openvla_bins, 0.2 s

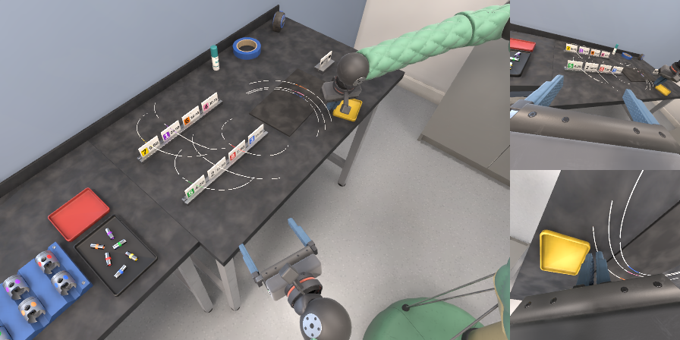R 259 -217 1114, -6 30 95, -98 17 -11, 6. L 30 146 714, -44 -59 67, 88 -43 20, 110. Camera 826, -1 -57 -82

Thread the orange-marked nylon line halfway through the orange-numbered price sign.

125 129 132 127 128 127 19 128 128 128 128 128 128 255
